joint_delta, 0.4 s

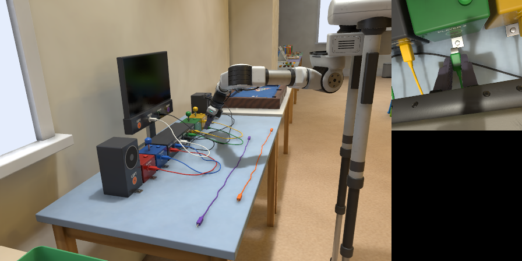R joints -36 97 105 107 -67 -67 -78, 799 -128 49, 43 0 -90, 0 -100 0, 16. Torso joints 593. Base. Camera 301 1341 500, 34 -89 -29, -94 -34 -6

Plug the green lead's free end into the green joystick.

R523492492447486501535484 B500500500
